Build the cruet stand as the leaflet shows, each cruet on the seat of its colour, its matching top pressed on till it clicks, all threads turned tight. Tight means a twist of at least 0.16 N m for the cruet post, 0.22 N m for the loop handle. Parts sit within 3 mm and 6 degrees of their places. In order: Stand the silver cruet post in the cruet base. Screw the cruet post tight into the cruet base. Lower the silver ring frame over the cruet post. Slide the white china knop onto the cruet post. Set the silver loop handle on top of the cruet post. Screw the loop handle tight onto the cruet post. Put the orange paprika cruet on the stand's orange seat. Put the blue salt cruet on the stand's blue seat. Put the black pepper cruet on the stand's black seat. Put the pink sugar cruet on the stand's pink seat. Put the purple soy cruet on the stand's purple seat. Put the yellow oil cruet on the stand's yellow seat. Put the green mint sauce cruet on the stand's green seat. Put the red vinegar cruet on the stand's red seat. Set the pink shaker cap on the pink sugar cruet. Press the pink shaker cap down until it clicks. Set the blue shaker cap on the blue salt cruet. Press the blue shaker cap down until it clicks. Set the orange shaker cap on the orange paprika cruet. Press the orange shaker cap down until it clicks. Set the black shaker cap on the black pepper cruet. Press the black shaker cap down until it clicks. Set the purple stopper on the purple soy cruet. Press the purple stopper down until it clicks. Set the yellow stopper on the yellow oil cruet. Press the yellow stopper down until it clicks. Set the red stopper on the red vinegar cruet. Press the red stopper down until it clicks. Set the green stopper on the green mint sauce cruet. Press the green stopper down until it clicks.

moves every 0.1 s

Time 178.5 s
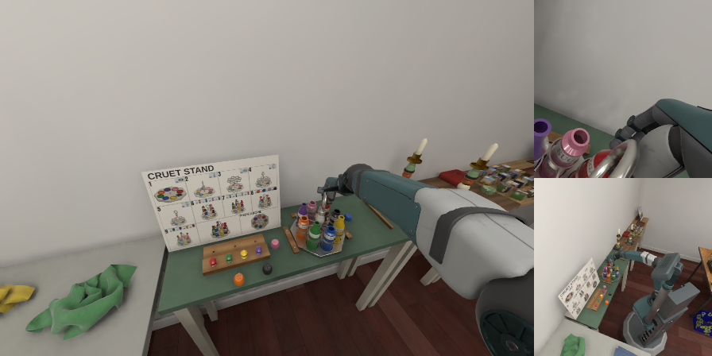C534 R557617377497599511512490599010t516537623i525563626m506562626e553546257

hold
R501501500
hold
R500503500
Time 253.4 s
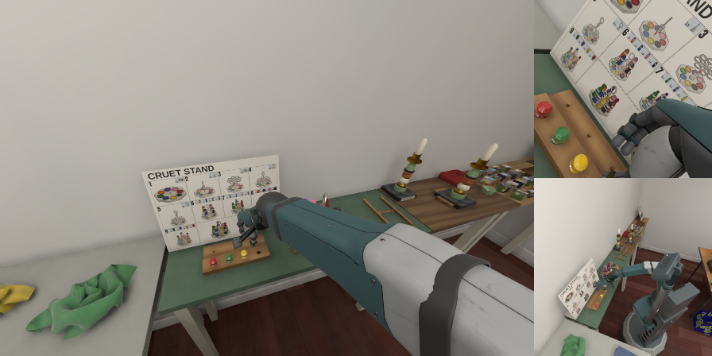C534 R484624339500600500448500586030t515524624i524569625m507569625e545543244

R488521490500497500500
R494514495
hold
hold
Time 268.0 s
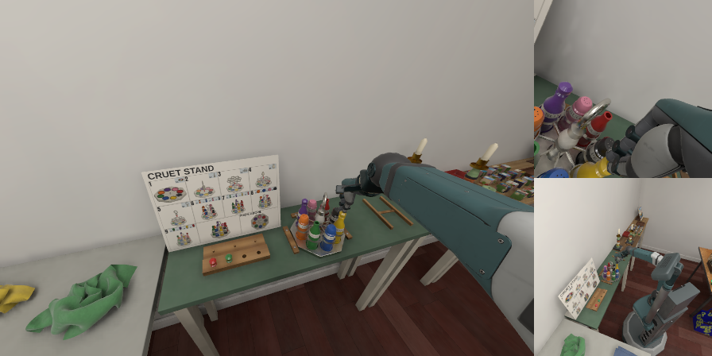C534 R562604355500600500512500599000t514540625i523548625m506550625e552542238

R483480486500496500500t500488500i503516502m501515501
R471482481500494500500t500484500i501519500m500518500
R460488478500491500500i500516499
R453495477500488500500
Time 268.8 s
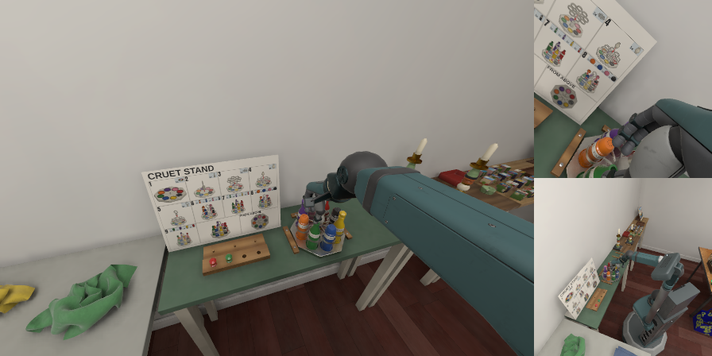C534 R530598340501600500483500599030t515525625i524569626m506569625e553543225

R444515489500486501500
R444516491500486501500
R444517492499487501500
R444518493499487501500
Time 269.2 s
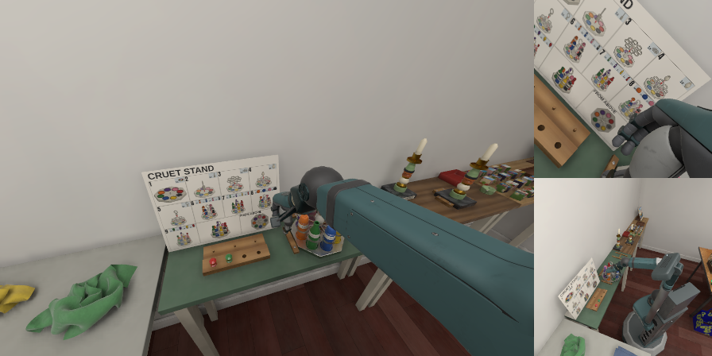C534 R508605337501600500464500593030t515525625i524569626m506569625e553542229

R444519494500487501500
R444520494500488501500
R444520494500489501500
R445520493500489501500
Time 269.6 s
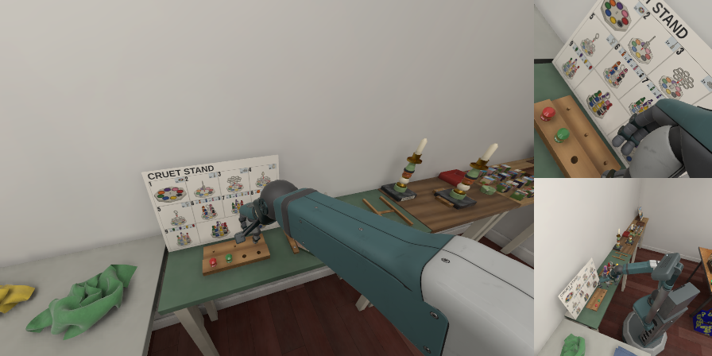C534 R488612335501600500450500586030t515525625i524569626m506569625e548542238

R446521492500489501500
R447523492500490501500
R451524492500491501500
R459525491500493501500
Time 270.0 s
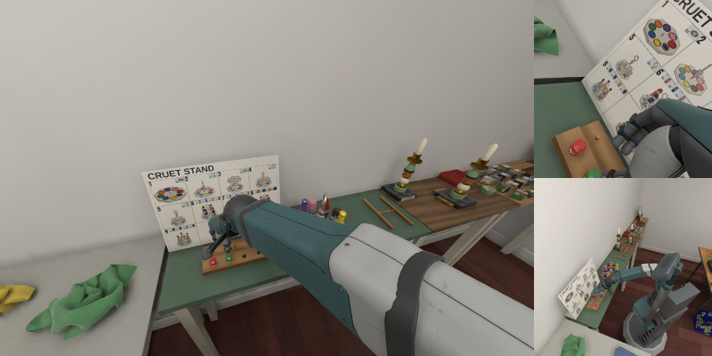C534 R465622332501600500436500577030t515525625i524569626m506569625e540544247

R473523492500495501500
R485520494
R493512497
hold
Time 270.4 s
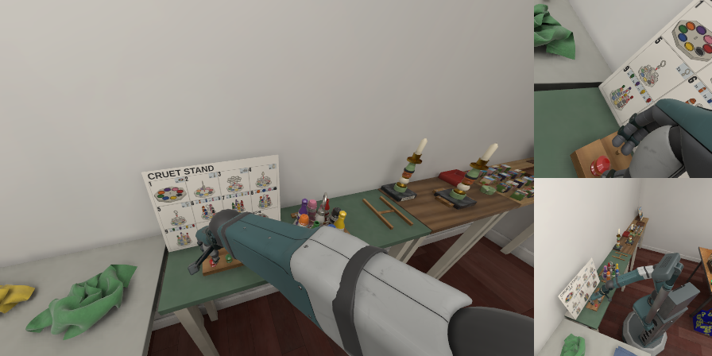C534 R457630330500600500432500574030t515525625i524569626m506569625e535546251

hold
hold
R500507500
R501515500
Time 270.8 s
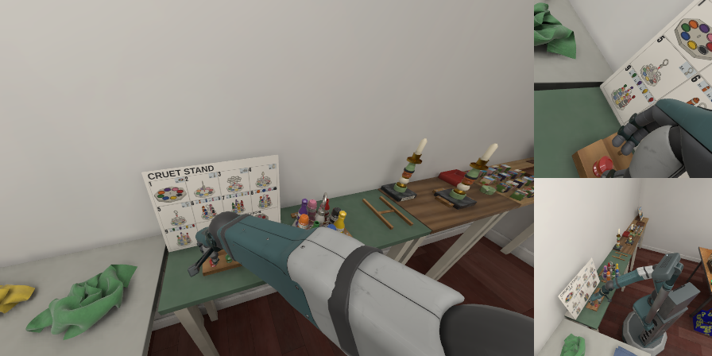C534 R457632330500600500432500574030t515525625i524569626m506569625e535546251

R501519500
R501516500
R500509500
hold
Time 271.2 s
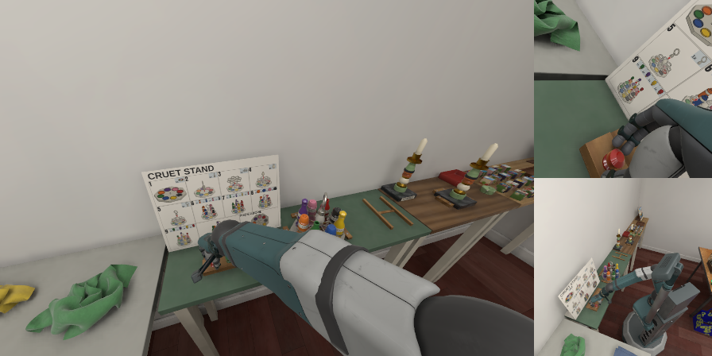C534 R457638330500600500432500574030t515525625i524569626m506569625e533547253

hold
R500500500
Rt500507500i500494500m500495500
hold
Ri500494500m500495500
Rt500505500i500493500m500495500
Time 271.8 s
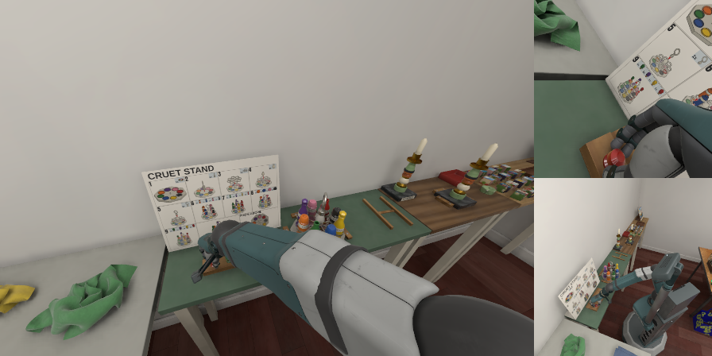C534 R457638330500600500432500574019t515530625i524564626m506565625e533547253

Rt500505500i500493500m500495500
Rt500500499i500499500m500495500
Rt501506498i499496498m500498499
Rt501513496i499494497m500496497
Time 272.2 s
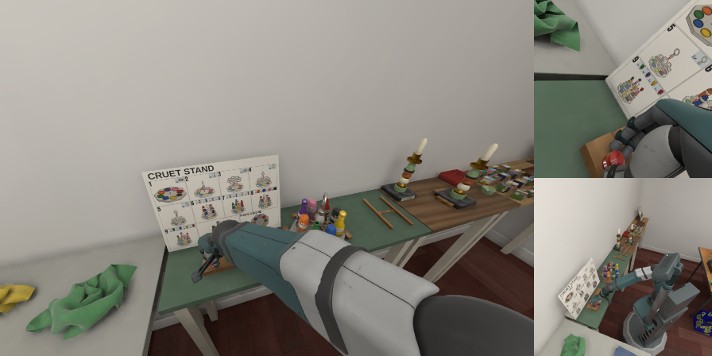C534 R457638330500600500432500574016t515530625i524561626m506561626e533547253

Rt502518495i499492497m500495497
Rt501514496i499493498m500496498
R500499500
R500491500m499495498
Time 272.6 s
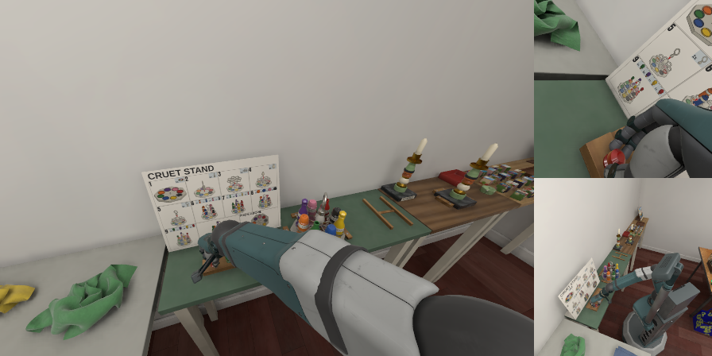C534 R457638330500600500432500574014t515532624i525561626m507562625e533547253

R501483500
R506478501
R512476504500502500500
R522474510500505500500
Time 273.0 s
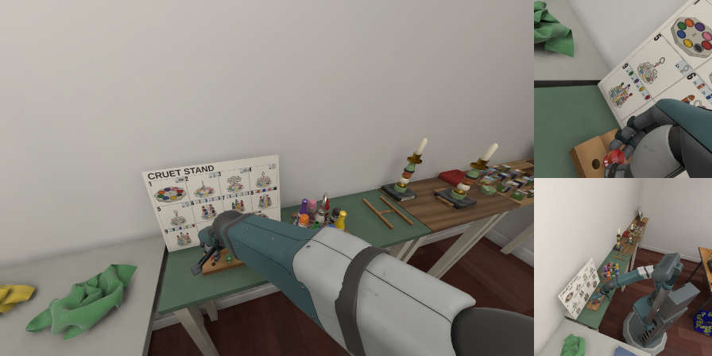C534 R459629331500600500433500575014t515533624i525561626m506562625e536545250

R532474515500507500500
R539476519500509500500
R542477522500510500500t502513496i498492497
R543479525500510499500t502514495i498491497m500493497
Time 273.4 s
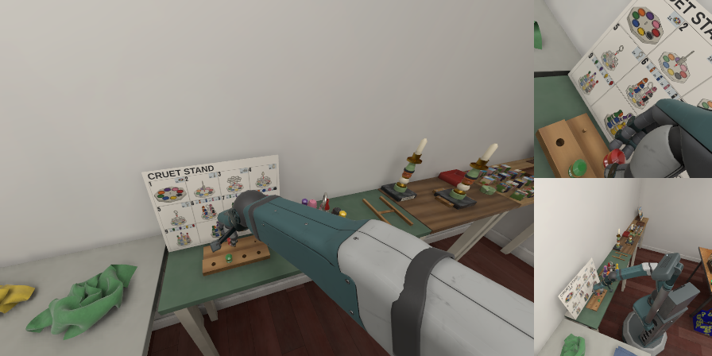C534 R474619338499600500443499582014t515533624i524561626m506562625e543544246

R543481526500511499500t503516495i498490497
R543482526500511500500t503517495
R544482527500511500500m500493497
R545484528500511499500
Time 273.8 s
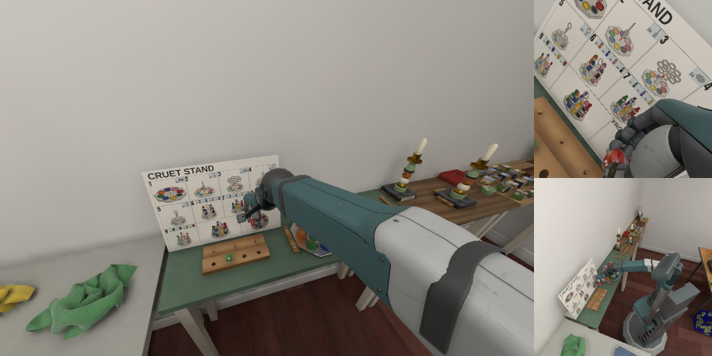C534 R492611349499600500457500590014t515533624i524561626m506562625e545543245

R545485528500510499500
R545485528500510499500
R545485527500511500500
R545486527501511500500
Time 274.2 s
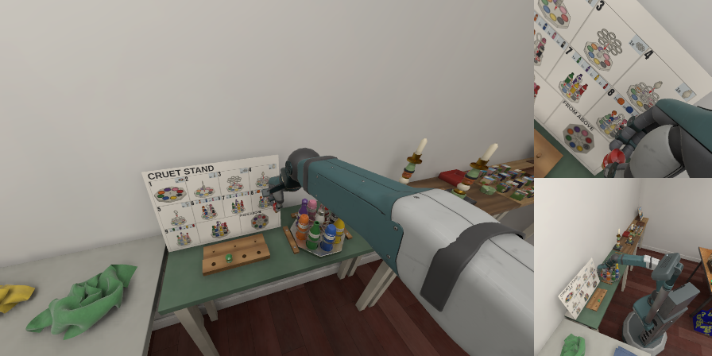C534 R510604360500600499472500596014t515533624i524561626m506562625e547544249

R546487527501510500500
R547487525500510499500
R548489524500510499500
R549491522500510500500
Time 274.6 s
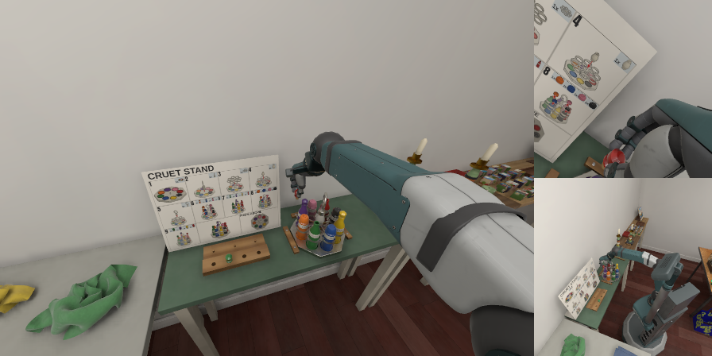C534 R529599371500600500487500599014t515533624i524561626m506562625e548545255

R550494520501510500500
R549499516501509499500
R547504511500509499500
R538511506500507500500
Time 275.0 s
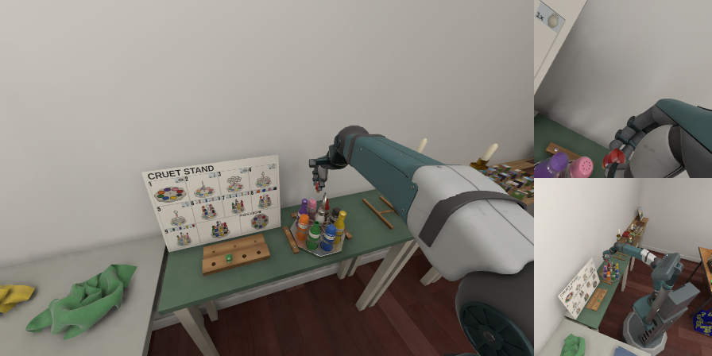C534 R549598377500600500501500600014t515533624i524561626m506562625e552547260

R528516503500505500500
R517519500
R509518499501501500500
R504511499
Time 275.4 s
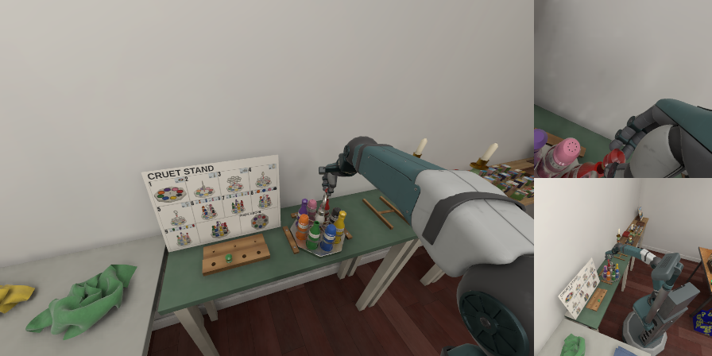C534 R556606378500600500506500600014t515533624i524561626m506562625e553547261

R502503500500500500500
R501500500
hold
hold
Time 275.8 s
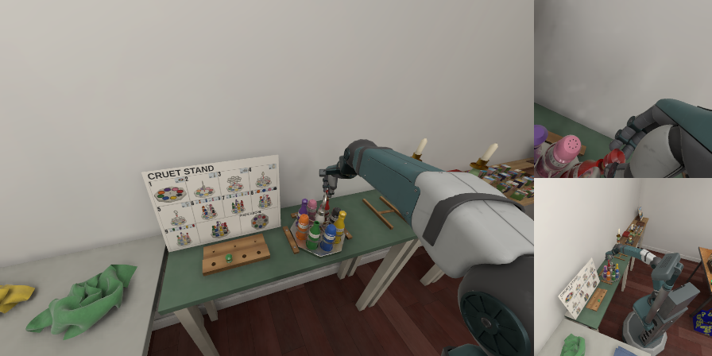C534 R557606378500600500506500600014t515533624i524561626m506562625e553547261

R500501499501502501500
R500502499502504503500
R500503499502503502500
R500503500
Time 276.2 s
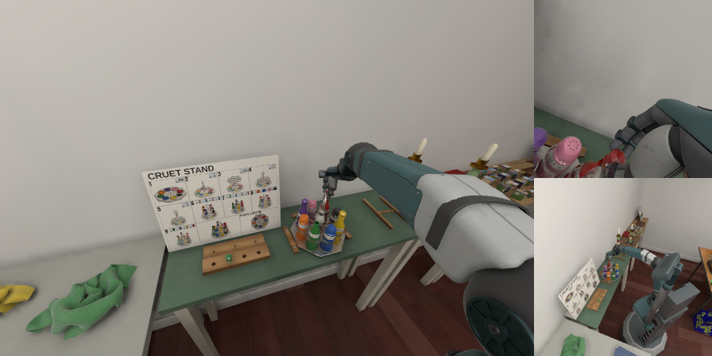C534 R557607378498600502510498599014t515533624i524561626m506562625e553546260

R500503500
R500504500
R500506500
R500507500
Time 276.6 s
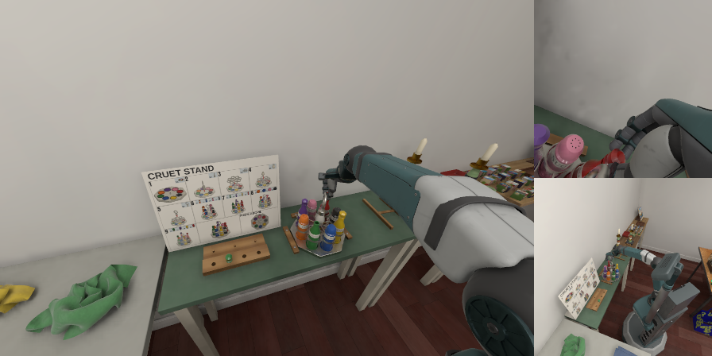C534 R557609378498600502510498600014t515533624i524561626m506562625e553547260

R500505500
hold
hold
hold
Rt501509498i499494499m500497499
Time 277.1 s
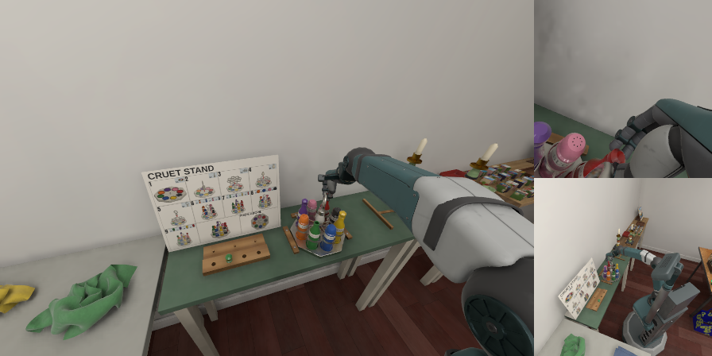C534 R557610378498600502510498600014t515533624i524561626m506562625e553547260

Rt500501500i500499500m500499500
Rt500498500i500502500m500502500
Rt500496500i500504500m500504500
Rt500494499i500508499m500507499
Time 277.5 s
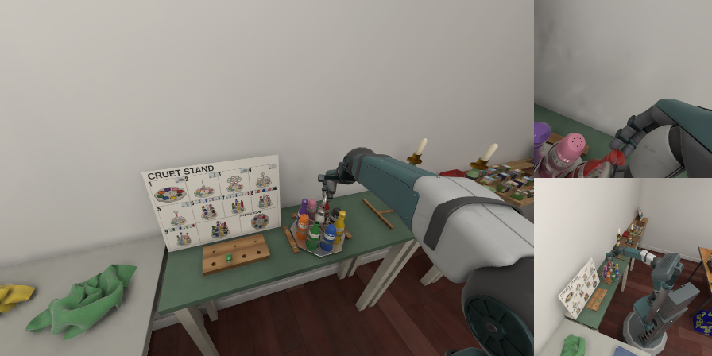C534 R557610378498600502510498600020t515529625i525564626m506565625e553547260

Ri499507499m500507500
Ri499503499m500502500
Rt500499500
R500498500i500499500
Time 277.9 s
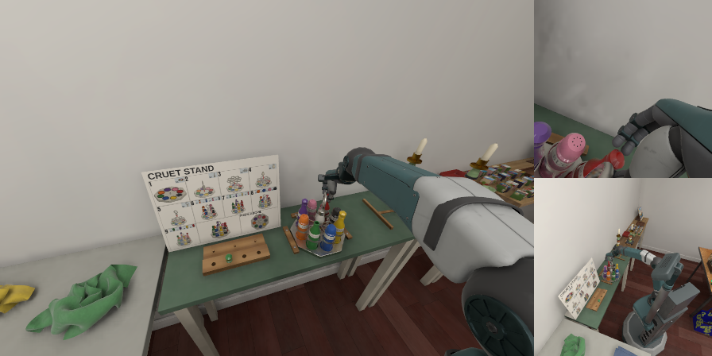C534 R557610378498600502510498600028t515525624i524569625m506569625e553547260

R500493500499499499500
R500489500499498499500
R499488501499497498500
R499491501
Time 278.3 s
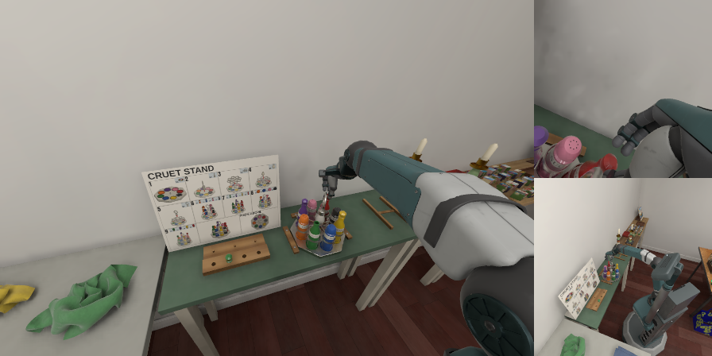C534 R556606378500600501507499600028t515525624i524568625m506568625e553547260

R499496501499499499500
hold
hold
R500499500
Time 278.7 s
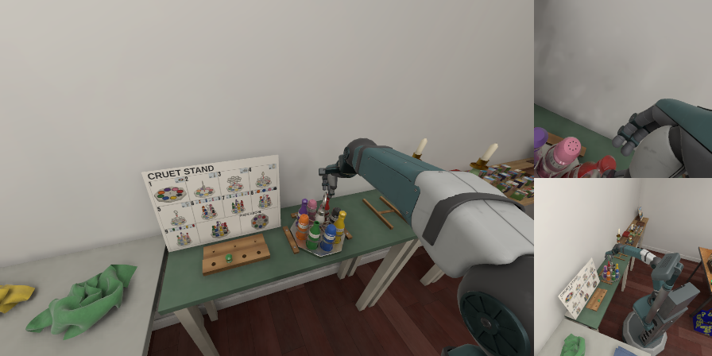C534 R556606378500600500506500600028t515525624i524568625m506568625e553547261

Rt500504500i500496500m500496500
hold
Rt500504500i500496500m500496500
Rt500504500i500495500m500496500
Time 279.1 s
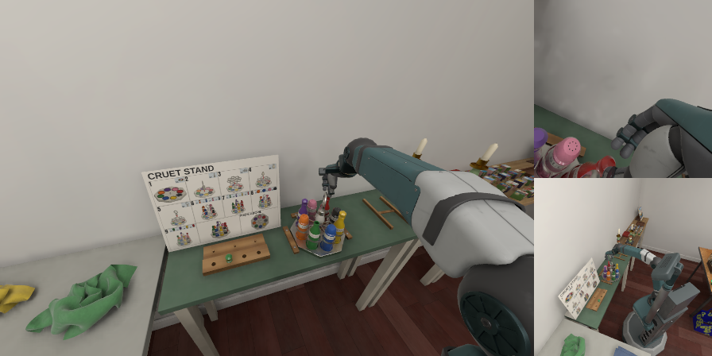C534 R556605378500600500506500600020t515529624i524564625m506564625e553547261

Rt500504500m500496500
Ri500495500m500496500
Rt500504500i500495500m500496500
Rt500504500i500495500m500496500
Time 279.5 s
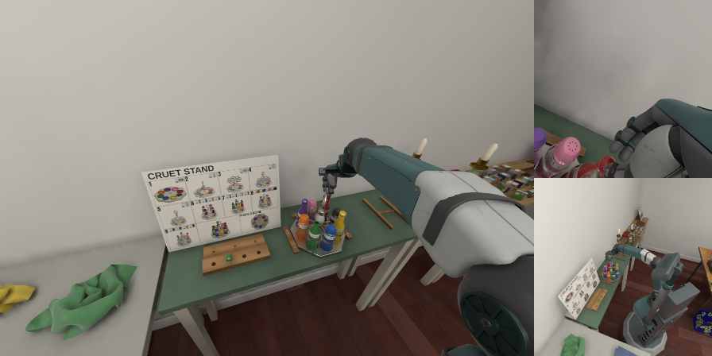C534 R556605378500600500506500600010t515534624i524558625m506559625e553547261

Rt500504500i500495500m500496500
Rt500504500i500495500m500496500
Rt500504500i500495500m500496500
Rt500504500i500496500m500495500
